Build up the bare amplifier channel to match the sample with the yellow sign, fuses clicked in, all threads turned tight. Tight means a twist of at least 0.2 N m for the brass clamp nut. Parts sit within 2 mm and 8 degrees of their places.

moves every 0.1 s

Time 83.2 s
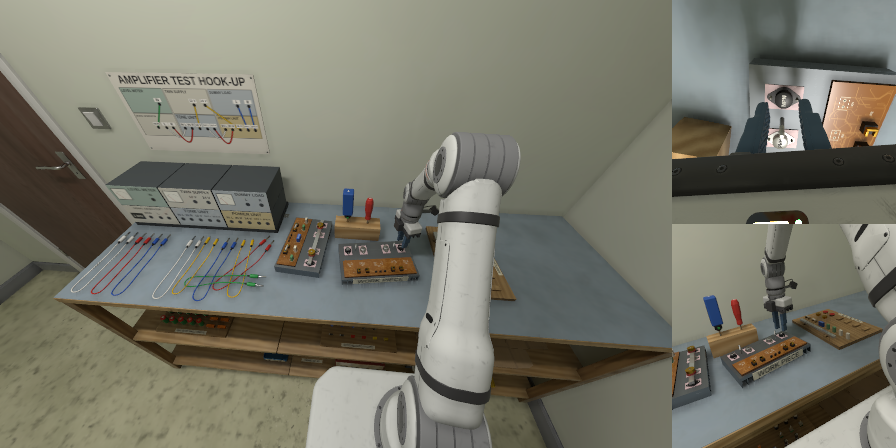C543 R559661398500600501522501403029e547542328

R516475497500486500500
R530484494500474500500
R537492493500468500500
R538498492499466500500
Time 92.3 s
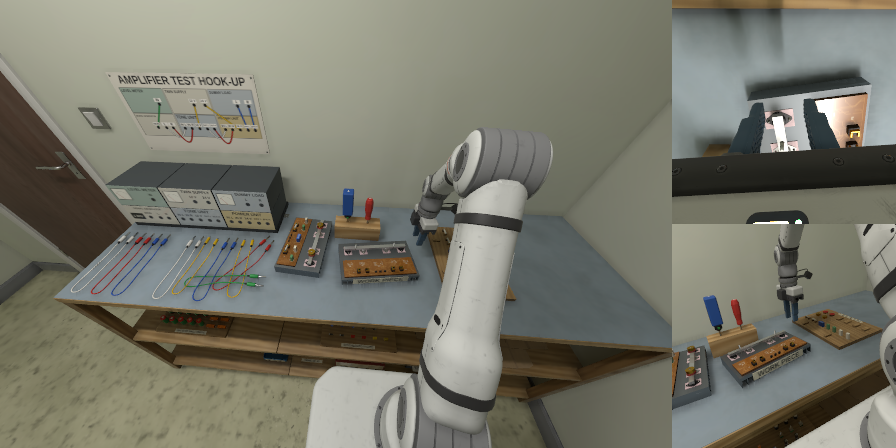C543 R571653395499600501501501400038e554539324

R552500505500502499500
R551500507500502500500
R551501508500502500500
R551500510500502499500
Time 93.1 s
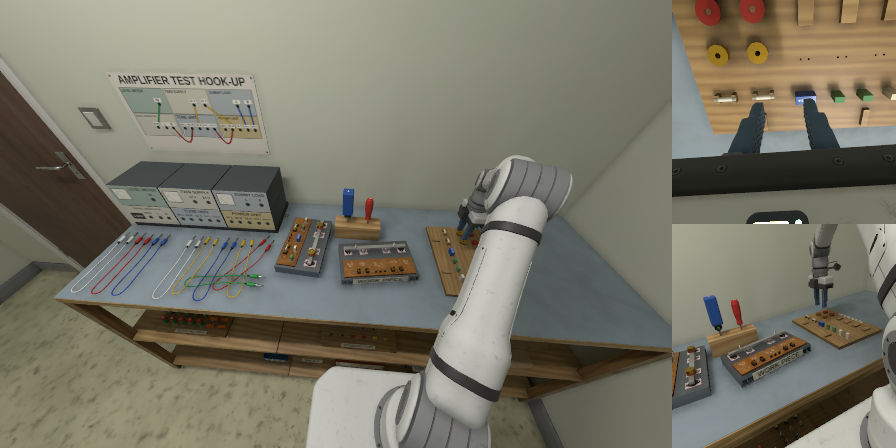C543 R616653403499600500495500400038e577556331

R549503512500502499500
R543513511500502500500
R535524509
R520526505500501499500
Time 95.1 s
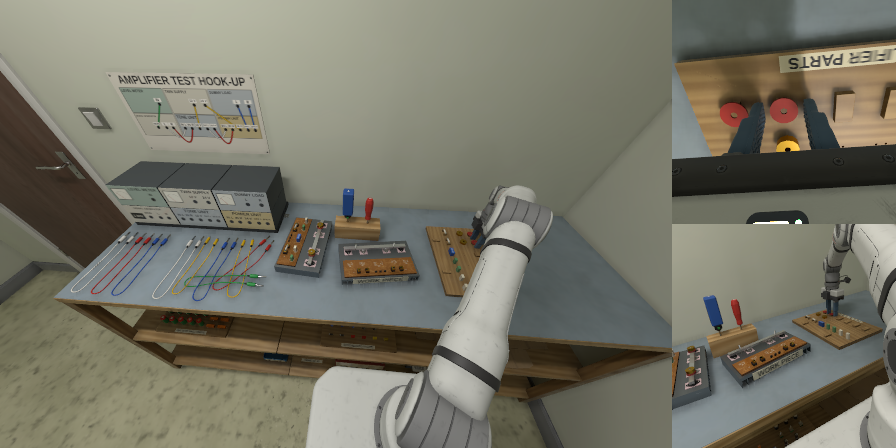C543 R640672408500600501491501400038e590580337

hold
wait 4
R500500500500500500494
hold
hold
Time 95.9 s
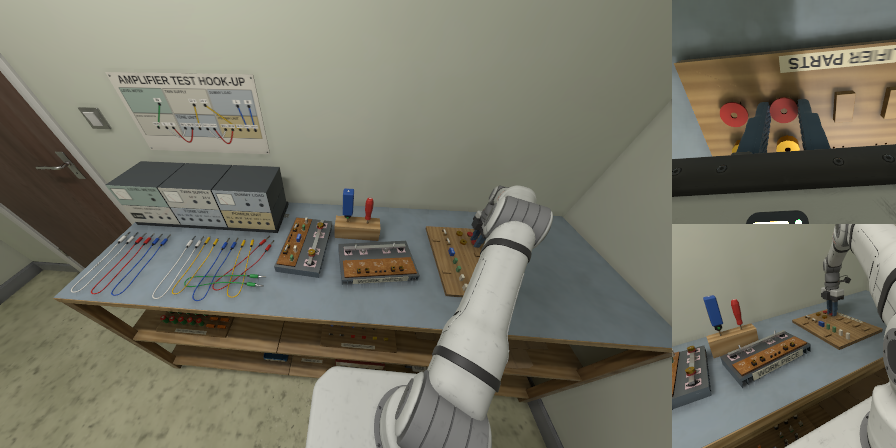C543 R640672408500600501491501400027e590580337

R500494500
R500486500
R500474500
R498465499
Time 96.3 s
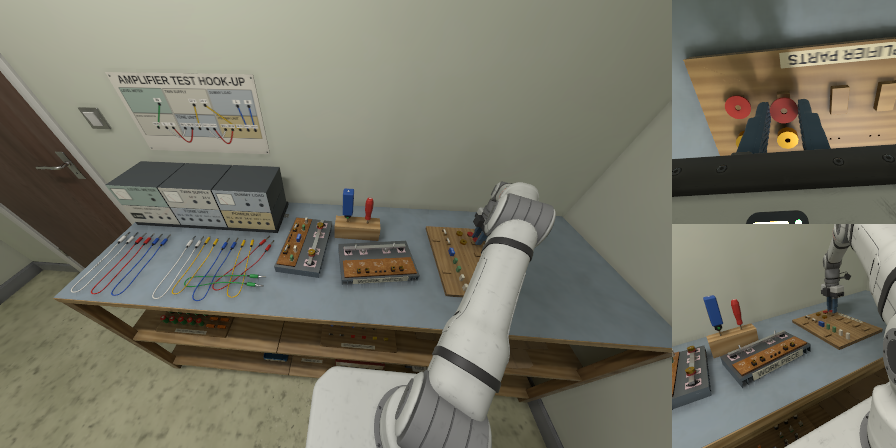C543 R640668408500600500491500400027e589577336

R486464496500499500500
R471468493
R458480491500499500500
R450493489500498500500
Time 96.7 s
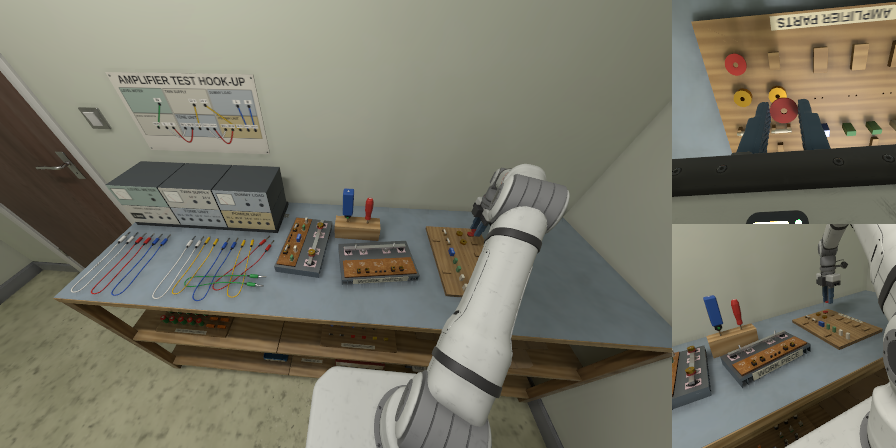C543 R628654406501600501492501400027e581562332

R448500488
R447499488499498500500
R447499488499498501500
R447499488500498501500
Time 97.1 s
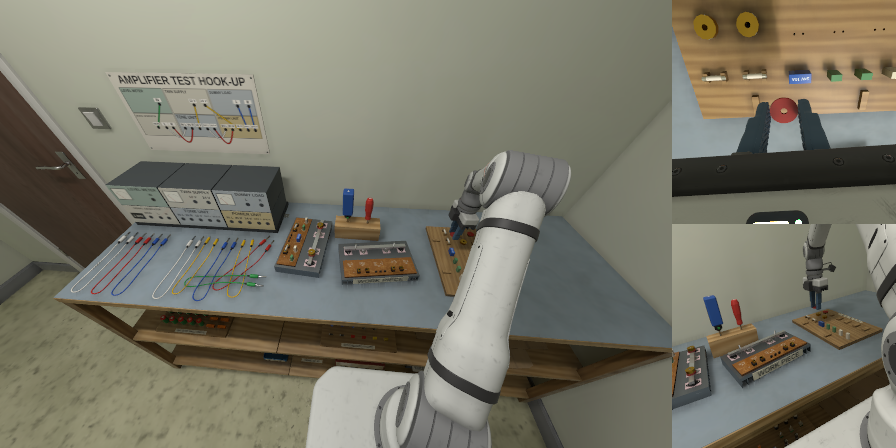C543 R605654401501600501495501400027e569549328

R448500489500498501500
R448499490
R447499491500498500500
R446500493500498500500
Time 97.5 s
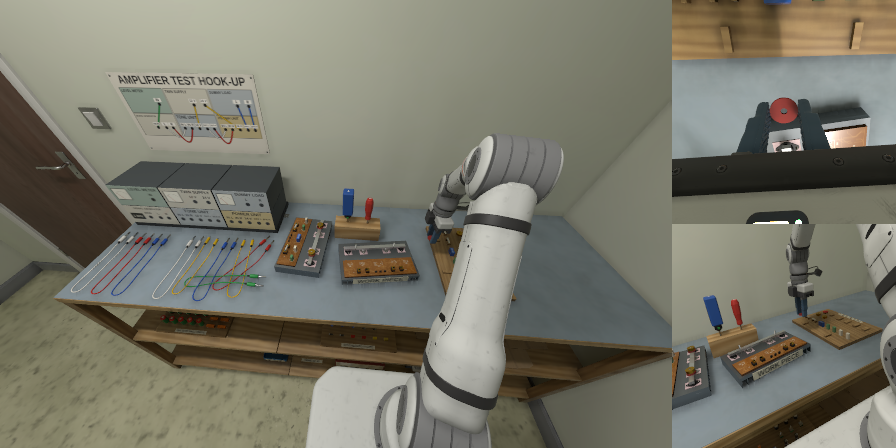C543 R585654397500600501498501400027e557541324

R446500495500498501500
R447500497500498501500
R447499498
R447499500500498500500
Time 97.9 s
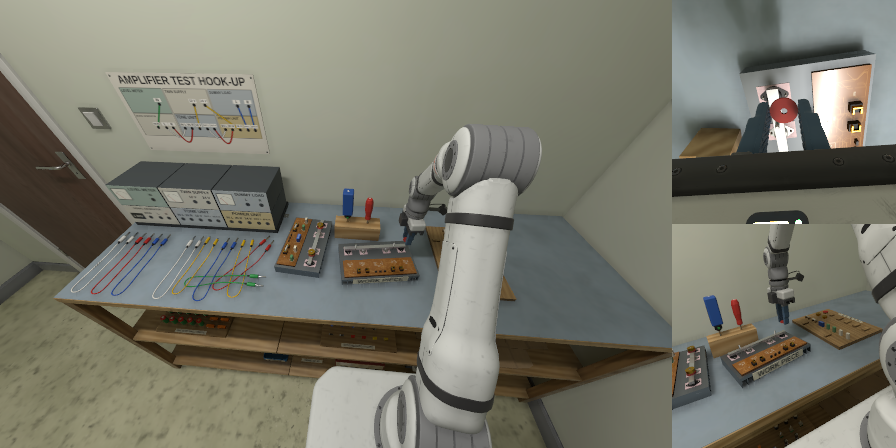C543 R559654395500600501501501400027e546537323

R447500500
R447500501500498501500
R446499501500498501500
R446499501
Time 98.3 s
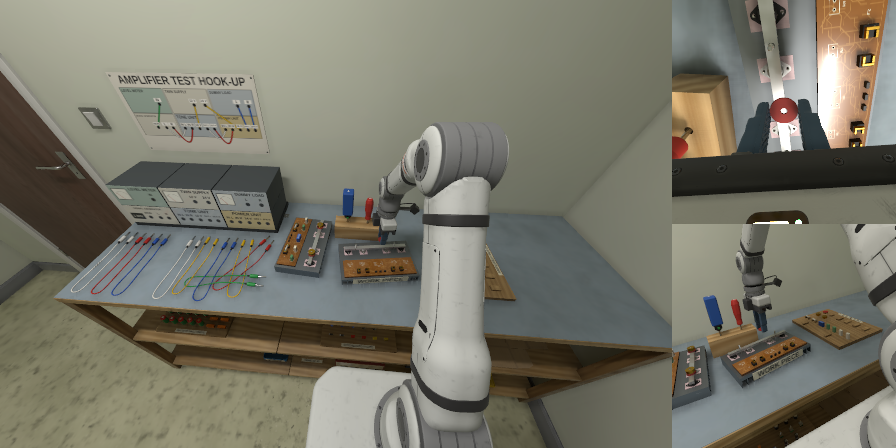C543 R538654395500600501503501400027e535536323

R447501501500498501500
R451503500
R468509500500499500500
R486514500
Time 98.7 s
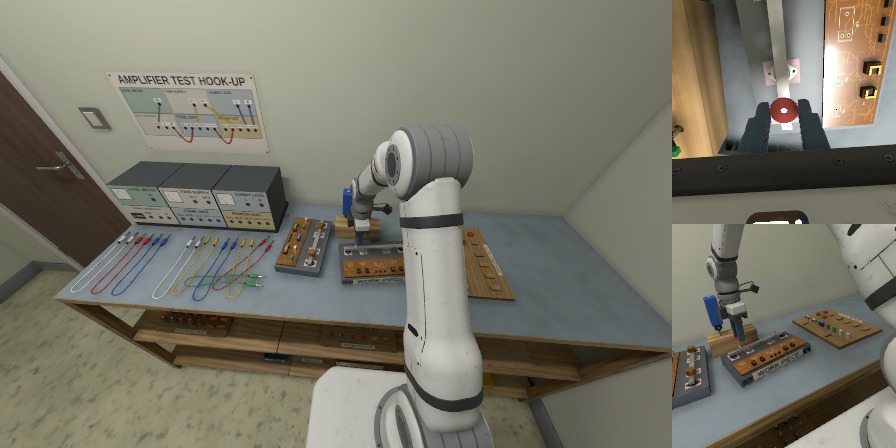C543 R515655395500600501506501400027e526538324

R497512501
R499506500
hold
R500500500
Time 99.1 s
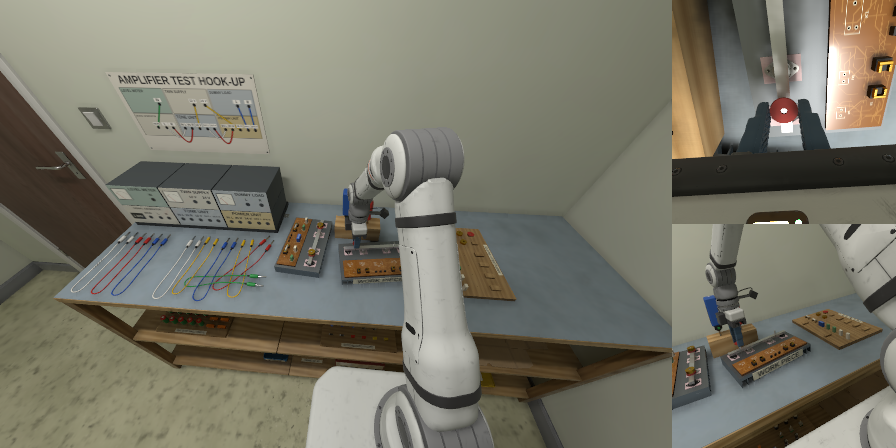C543 R514659395500600501506501400027e525539326

hold
hold
R500501499
R500502499
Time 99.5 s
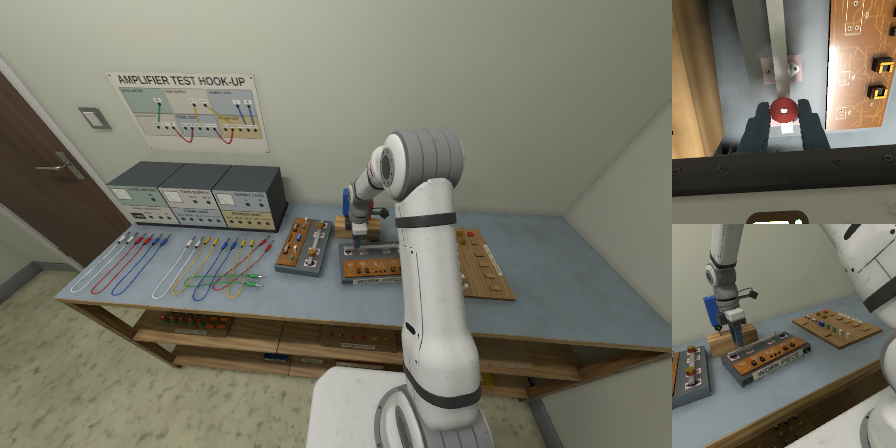C543 R514659395500600501506501400027e525539326

R500505500
R500507500
R500507500
R500507500
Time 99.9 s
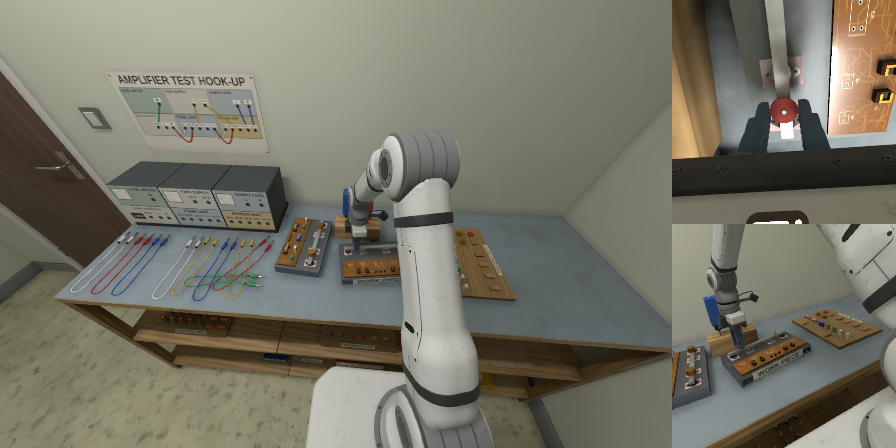C543 R514662395500600501506501400027e525541327

R500508500
R500508500
hold
hold
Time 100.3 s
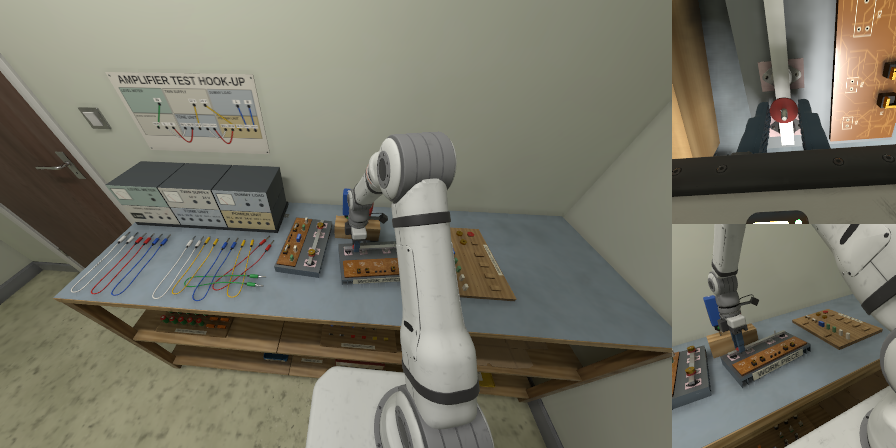C543 R514665395500600501506501400027e525542329

hold
R500500500500500500510
hold
hold
hold
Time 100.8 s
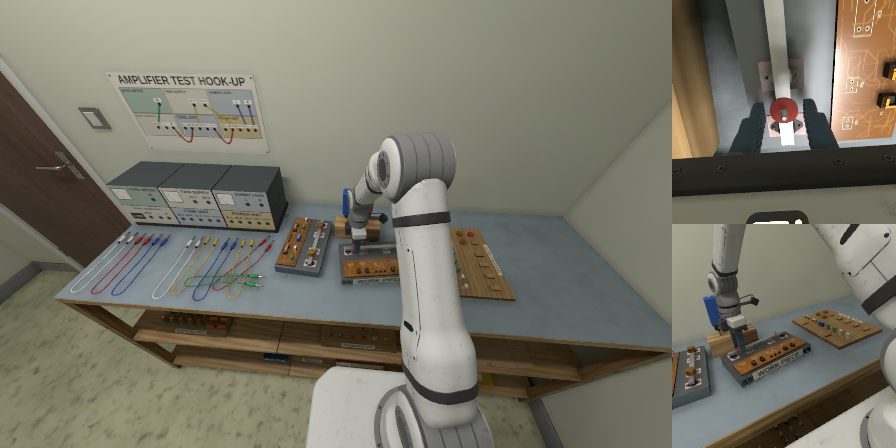C543 R514665395500600501506501400038e525542329

hold
hold
R500493500
R501485499
R506475498500498500500
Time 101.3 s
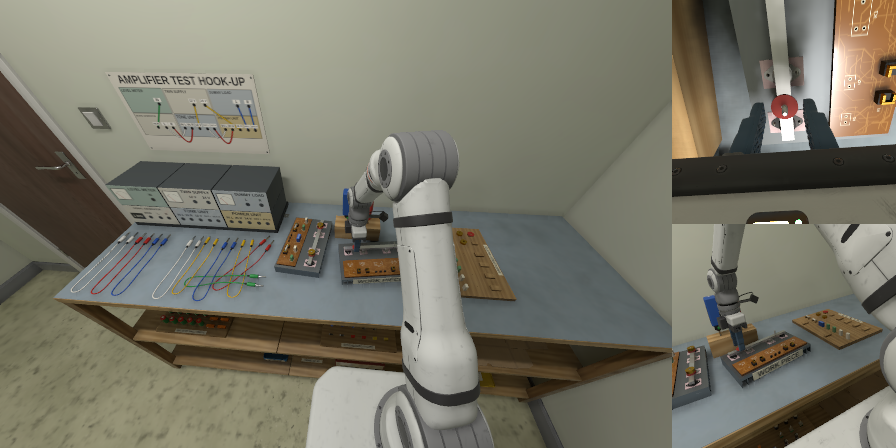C543 R514662395500600501506501400037e525541327

R515471497500495500500
R531480494500490499500
R546493490500486498500
R554500490500484498500
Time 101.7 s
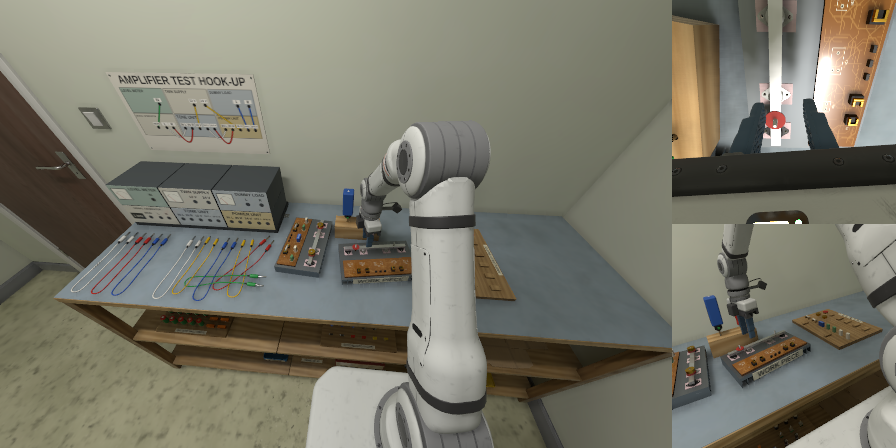C543 R524653393501600501517501401037e531535321

R555500491500483499500
R554500495500483499500
R554500499500483498500
R554500505501482498500
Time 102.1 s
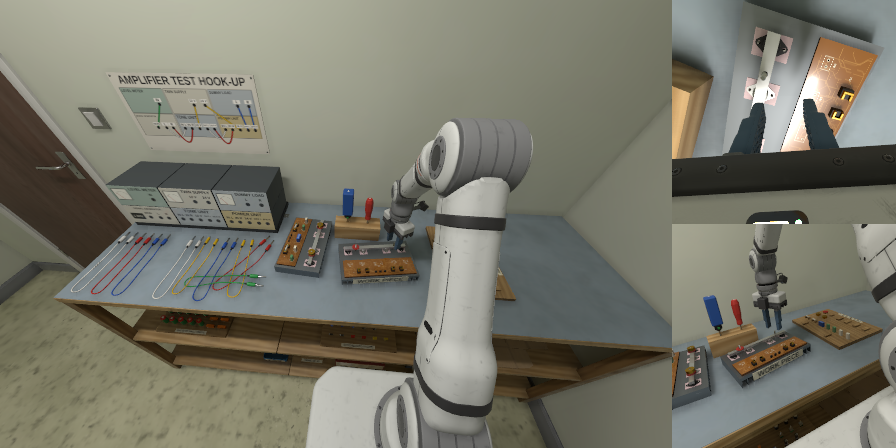C543 R551654391502600502544501410037e542534320

R554500510501482498500
R553500514501483498500
R552501517501483498500
R551500518501483498500
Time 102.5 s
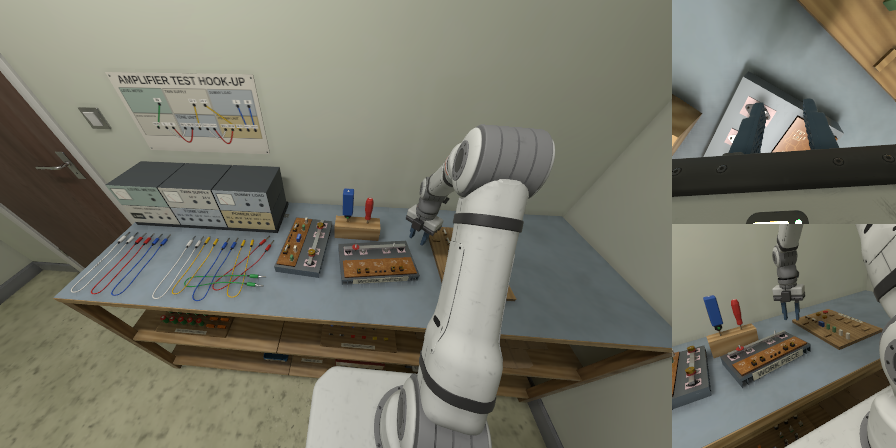C543 R574654396504600505567501425037e553538323

R551500518501484498500
R551500519502484498500
R551500519502483499500
R551500519501483499500
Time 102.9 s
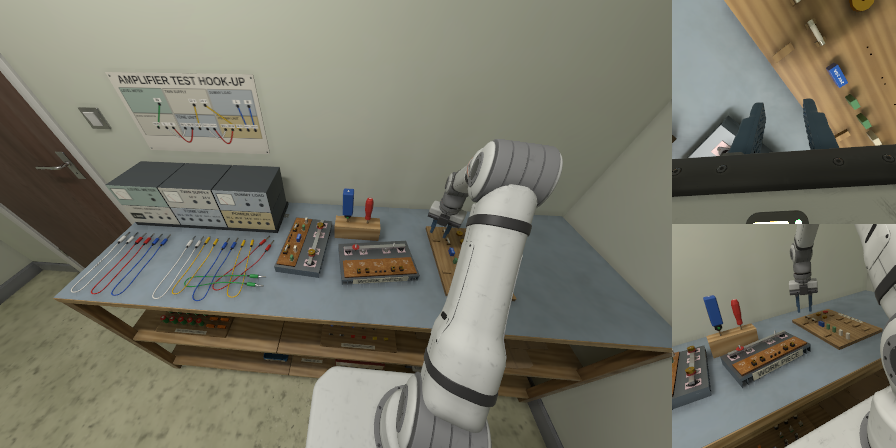C543 R597654404504600508583501444037e564546327

R552500519501483499500
R551500519502484499500
R551500519502484499500
R551500519502483499500
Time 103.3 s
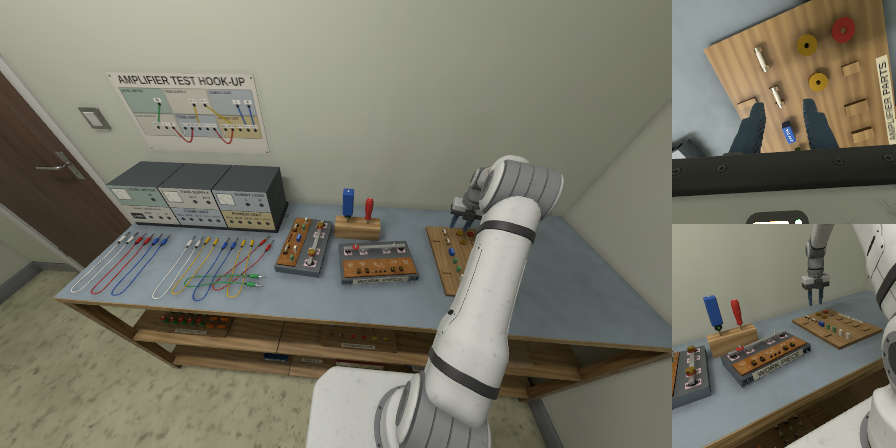C543 R616653412503599510593501464037e576558333

R550503518502483499500
R545513516502485499500
R537523514502488499500
R522526509502493500500
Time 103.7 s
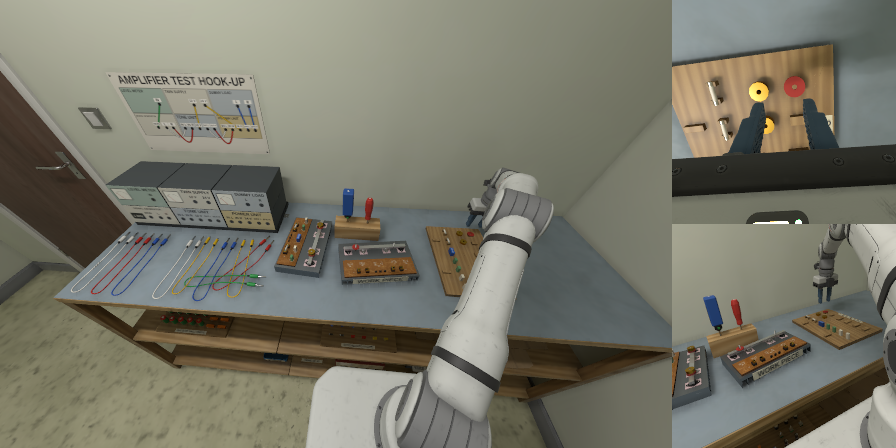C543 R639659420501599513599500489037e588577338

R508522503
R501513500
R500506500500500499500
hold
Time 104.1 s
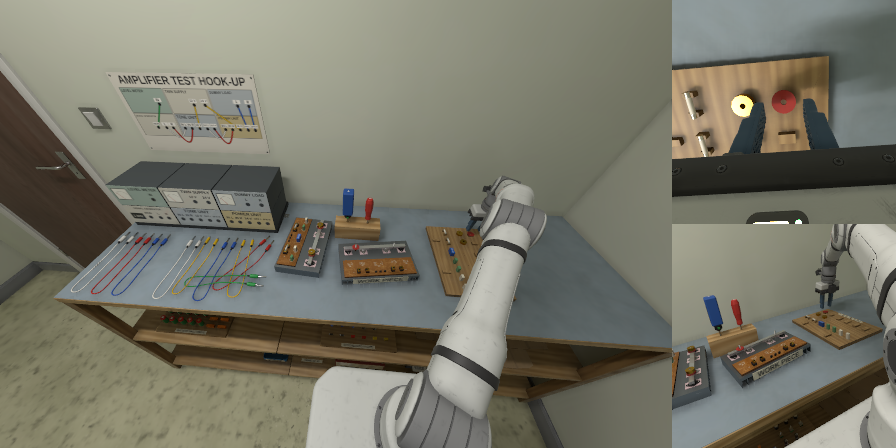C543 R641665421501599514600500492037e590583339

hold
hold
hold
R499504500
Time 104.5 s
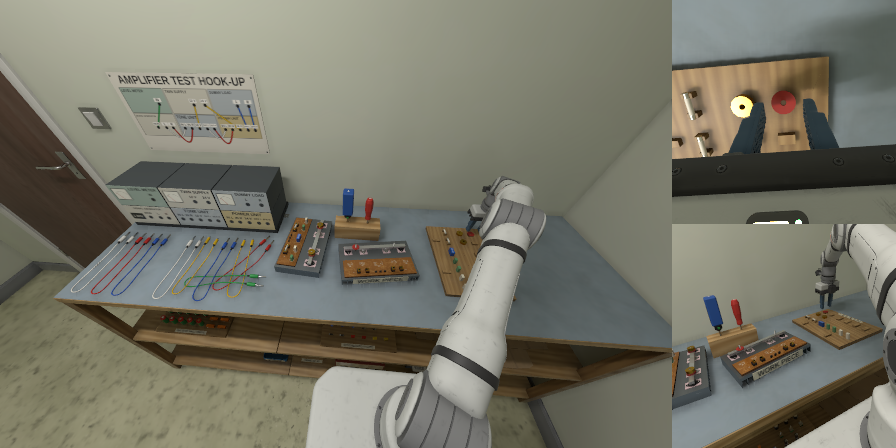C543 R641666421501599514600500492037e589583339

R499509499
R499512499501500500500
R500512500
R500510500
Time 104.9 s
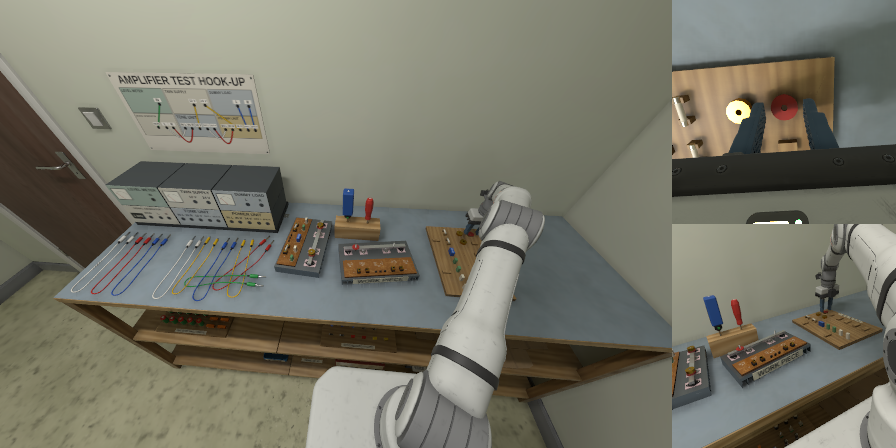C543 R641670421501599515600500492037e590584339

R500507500
R500503500
hold
R500500500500500500485
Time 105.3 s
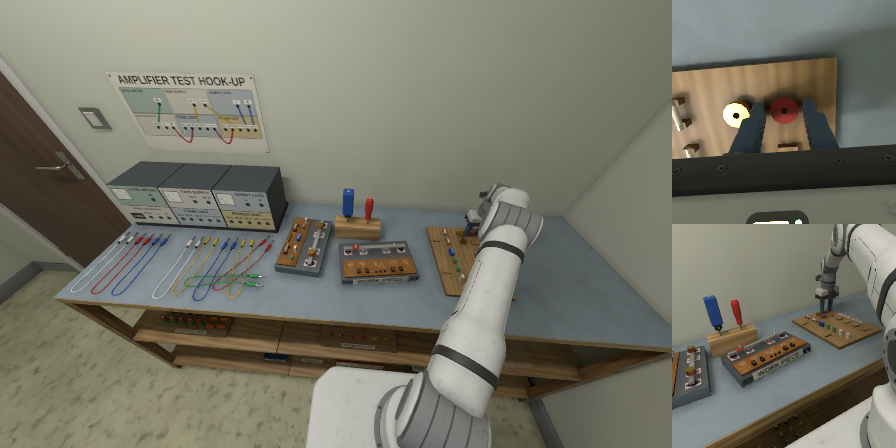C543 R641672421501599515600500492037e590585340

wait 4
R500499500500500500494
hold
hold
hold
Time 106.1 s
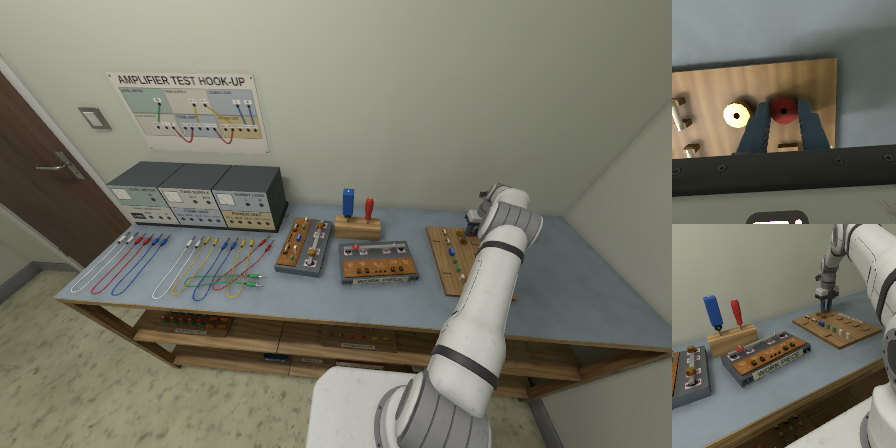C543 R641672421501599515600500492027e590585340

R500494499
R500487499
R500475500
R498466499500499500500
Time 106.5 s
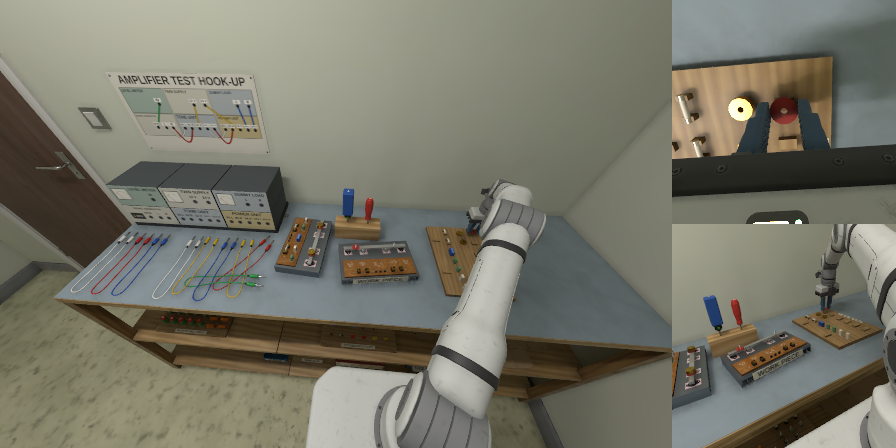C543 R641668421501599515600500492027e589582339

R486464496500492500500
R471468493500484500500
R457480490500477500500
R449493487499473500500
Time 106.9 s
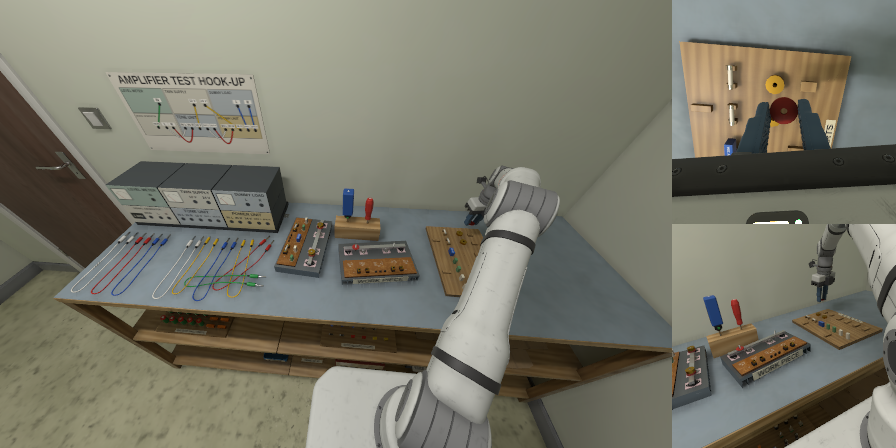C543 R629654418499599515599499513027e583567335

R447500486499472500500
R447500487499471501500
R447499486499471501500
R448499486500471501500
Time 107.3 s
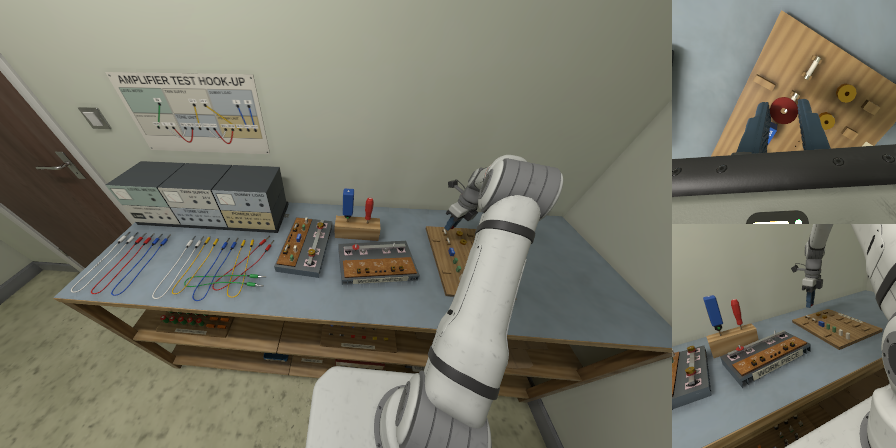C543 R606654412493599512584499554027e572554331

R447499486500471500500
R447499486500471500500
R447500486500471500500
R448500486499471501500
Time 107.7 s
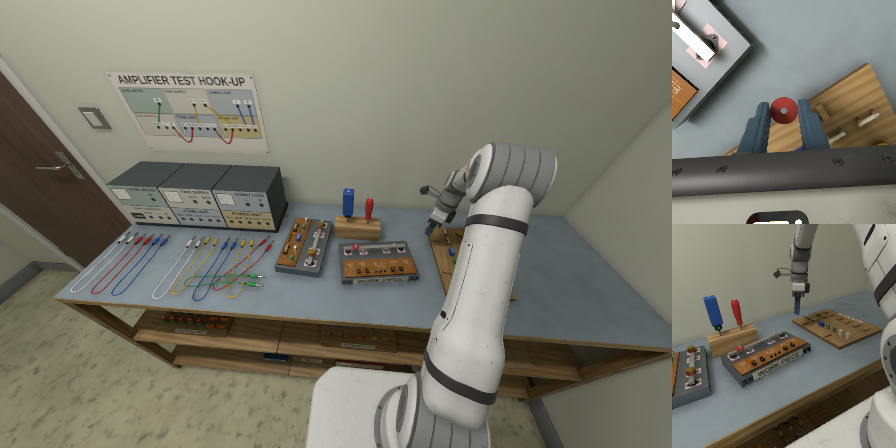C543 R583654406489599509553499585027e561546328

R448499486499471501500
R448499486500471500500
R449500486500471500500
R453502487500473501500
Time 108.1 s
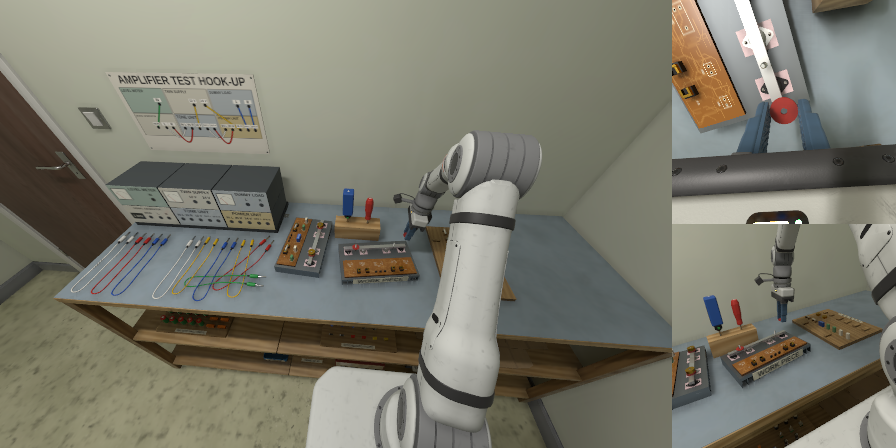C543 R560654400487599503511499599027e551540326

R469509491500483501500
R486514496500492500500
R496512499
R499506500
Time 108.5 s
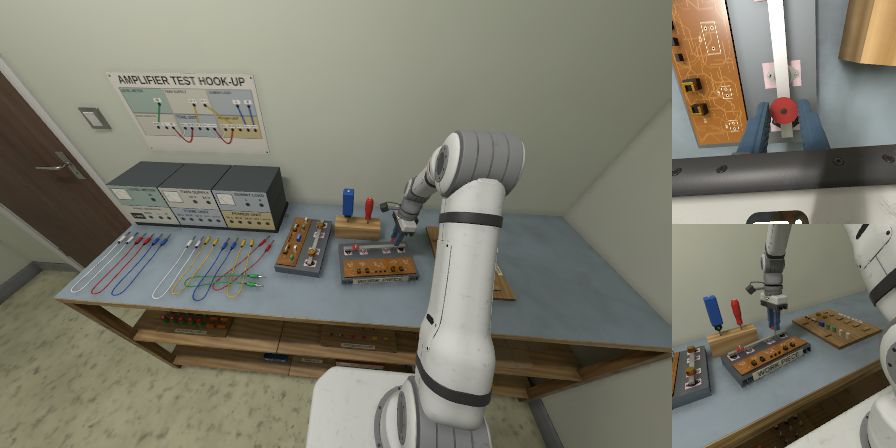C543 R551658398486599500494499600027e547541327

hold
hold
hold
R501501500
R502503500
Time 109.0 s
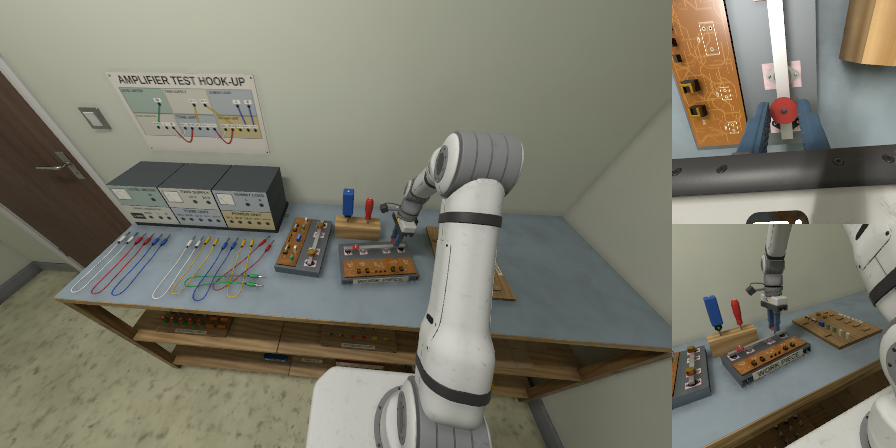C543 R551659398486599500494499600027e547541327

R501505500
R500507500
R500508500
R500508500
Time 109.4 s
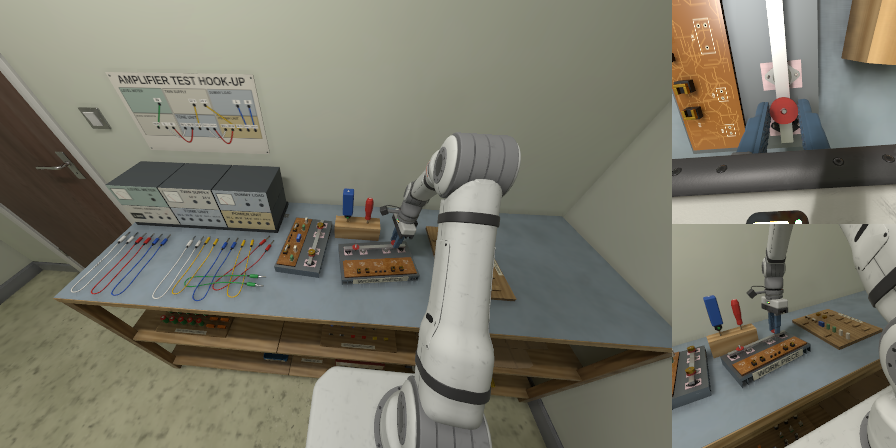C543 R552662398486599500494499600027e548543329

R500507500
R500507500
hold
hold
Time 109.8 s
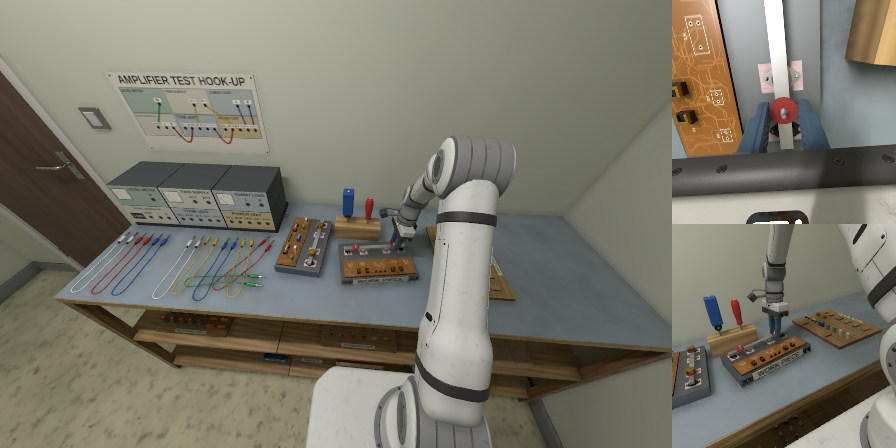C543 R552665398486599500494499600027e548544330

hold
R500500500500500500510
hold
hold
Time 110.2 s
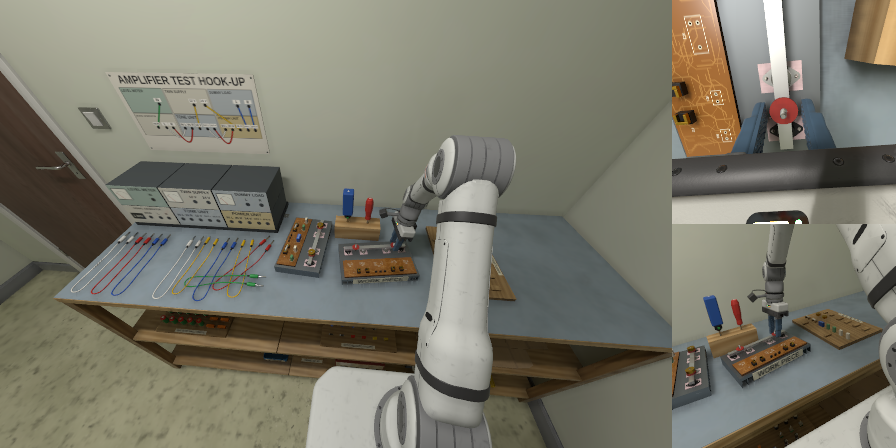C543 R552665398486599500494499600037e548544330

hold
hold
hold
R500493500
R500486500
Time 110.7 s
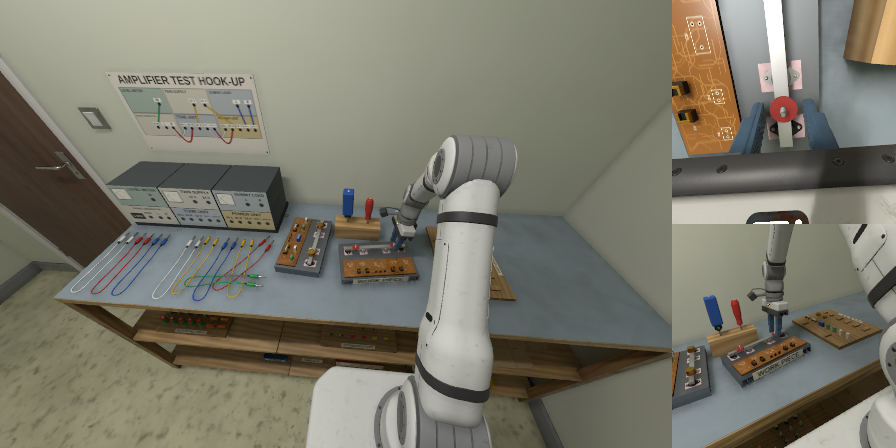C543 R552663398486599500494499600037e548544330

R504476500
R510472501500499500500
R526480504500497499500
R542492506500496498500
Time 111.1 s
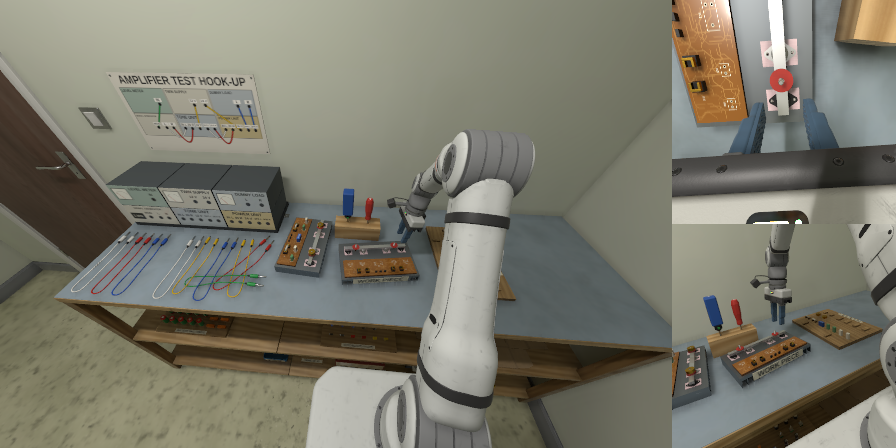C543 R560653399488599500491499600037e550540326

R551499508500496498500
R552500507500495497500
R551500507500495497500
R550501508500495497500
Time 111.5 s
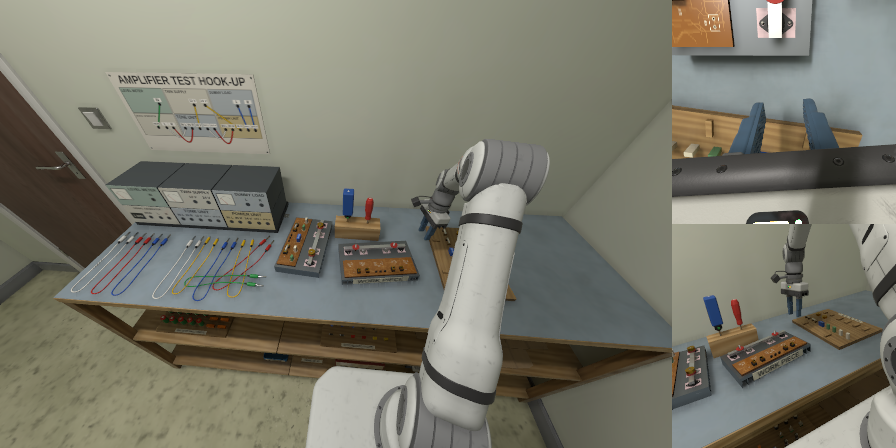C543 R583653402491600499484499599037e559545329

R551501508500495497500
R551500507501496497500
R551500507501496497500
R550500507501495497500
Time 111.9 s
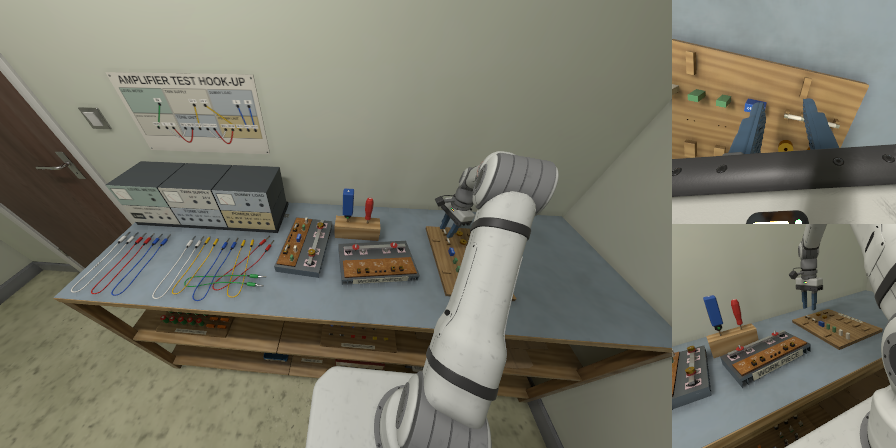C543 R605654406495600499477500597037e569553331

R550501508501495497500
R549503508501496497500
R543513507500496497500
R534524505500497498500
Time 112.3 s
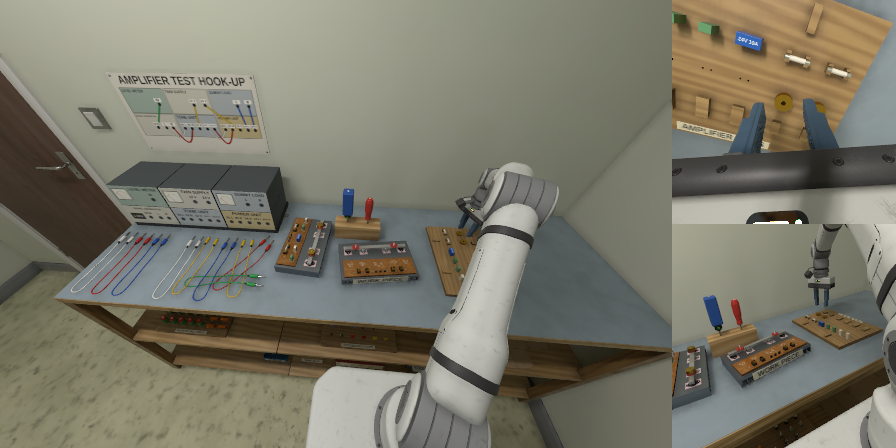C543 R625657409499600499471500596037e579563335

R519525503
R507520501501499499500
R500512500
R499506500
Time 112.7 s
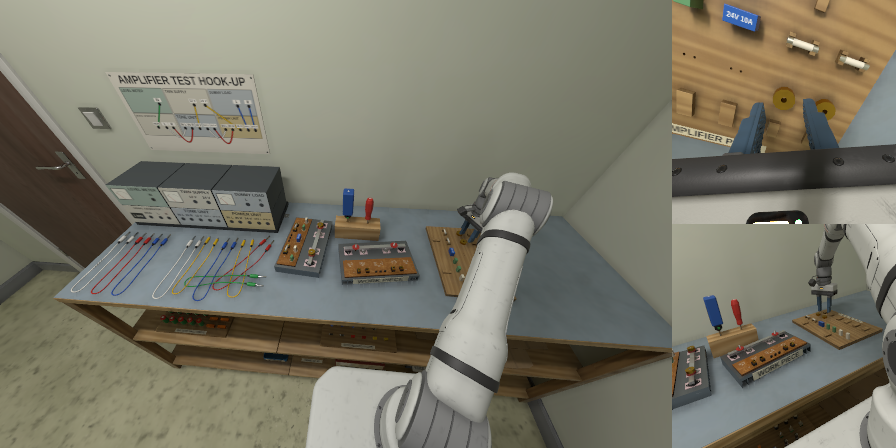C543 R628665409500600500469500595037e583570337

hold
hold
hold
hold
R500505500
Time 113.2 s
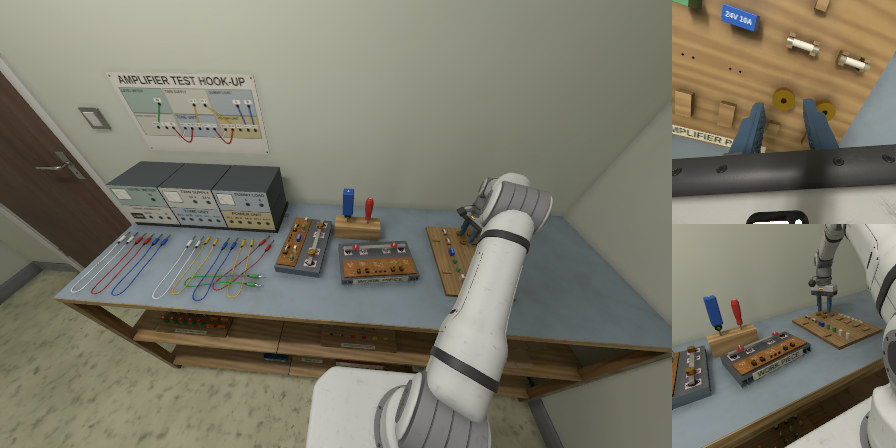C543 R628665409500600500469500595037e583570337

R500510500500501500500
R500513500
R500513500501500500500
R500511499
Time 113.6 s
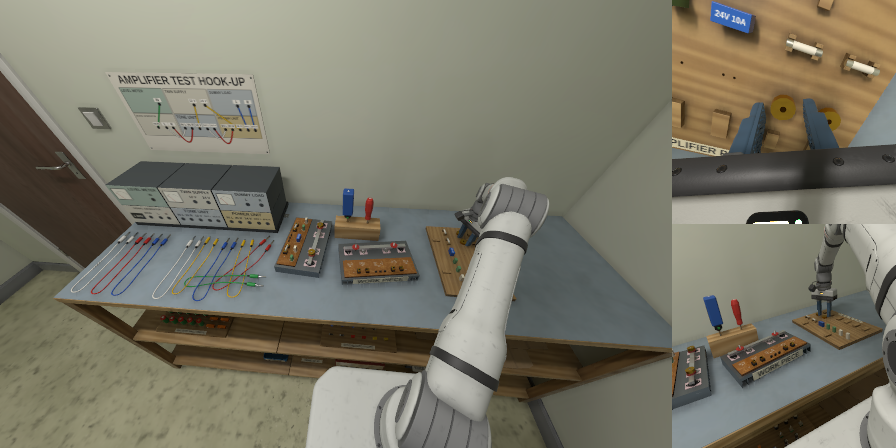C543 R628670409500600501470499595037e584572338

R500508499
hold
hold
R500499500500500500476
hold
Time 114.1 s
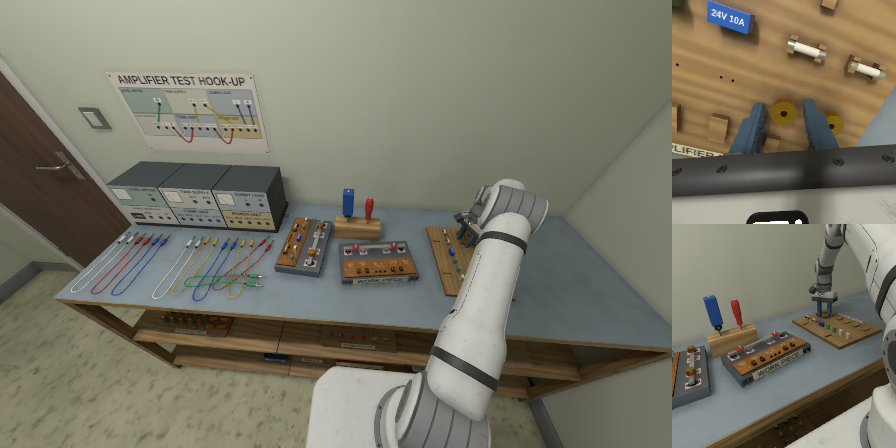C543 R628673409500600501470499595037e584573338

R500500500
hold
hold
hold
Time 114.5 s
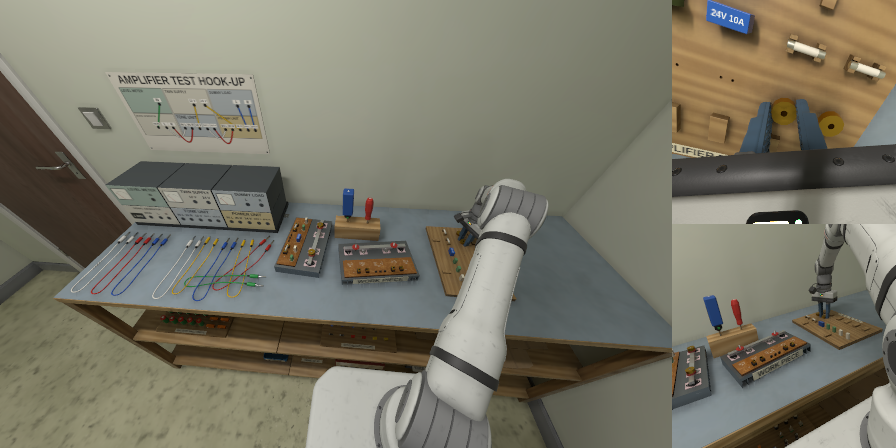C543 R628673409500600501470499595024e584573338

hold
hold
R500494500
R500486500
R500474500
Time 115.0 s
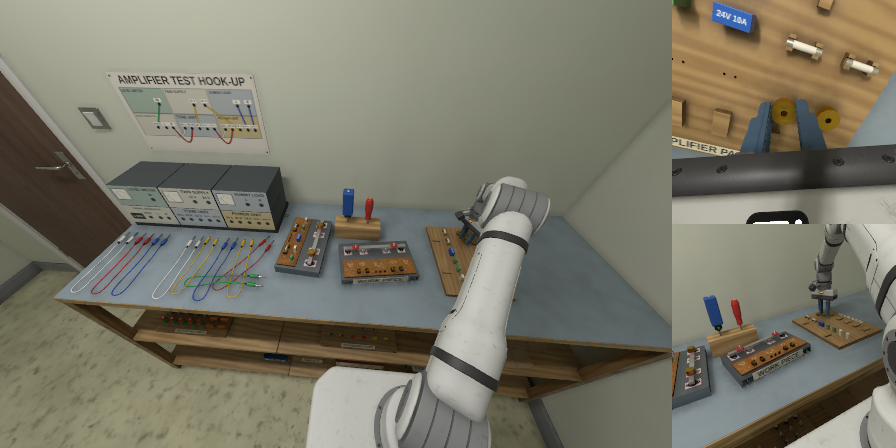C543 R628669409500600501470499595024e584572337

R498466499500501500500
R486463497500505500500
R472467494500508500500
R459480491499512500500
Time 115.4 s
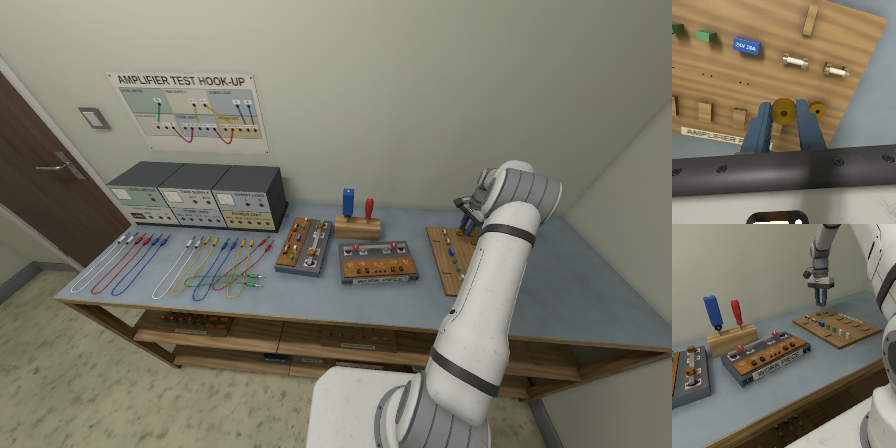C543 R620654408500600501479499598024e578561333

R451493489499514500500
R448499489500515500500
R447499488500516500500
R448499488500516501500
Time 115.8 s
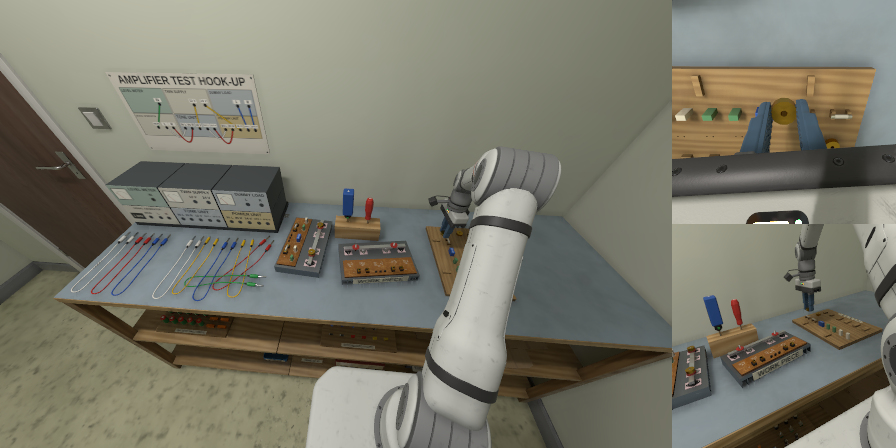C543 R597654403501600501502499600024e566549329

R448499489499515501500
R448499489499515501500
R447499488500515500500
R448500488500516500500
